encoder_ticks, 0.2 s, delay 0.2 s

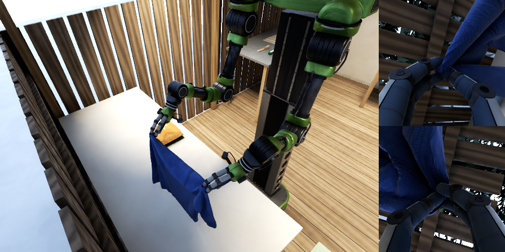R joints -3 12 111 5 -83 -30, 699 -130 429, 88 42 -21, 7 32 94, 0, tips 0 -5 145, 12 2 147, -12 6 147. L joints 11 13 110 22 -89 -11, 698 237 428, 95 -23 -21, -25 -16 -95, 0, tips 0 5 146, 12 -6 147, -12 -4 147. Torso joints 827. Base. Camera 1004 590 1134, -43 -62 -66, -79 61 -5
2018,2186,3306,2106,1103,1710,0,0,-5,145,12,2,147,-12,6,147,2168,2193,3298,2301,1030,1922,0,0,5,146,12,-6,147,-12,-4,147,827,0,0,2048

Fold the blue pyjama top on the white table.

2018,2250,3187,2097,1137,1701,0,0,19,131,12,-18,136,-12,-15,136,2155,2255,3182,2285,1061,1916,0,0,-20,130,12,16,136,-12,16,136,827,0,0,2048
